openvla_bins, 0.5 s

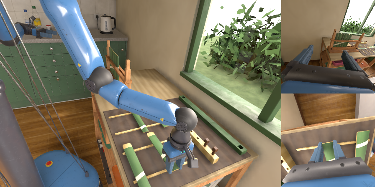R 124 274 602, -4 87 49, -91 17 -38, 34. L -665 -449 1221, 97 13 20, 11 52 -85, 94. Base. Camera 589, 7 -85 -52

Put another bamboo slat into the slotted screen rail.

126 47 155 102 123 84 64 128 128 128 128 128 128 255 128 128 128
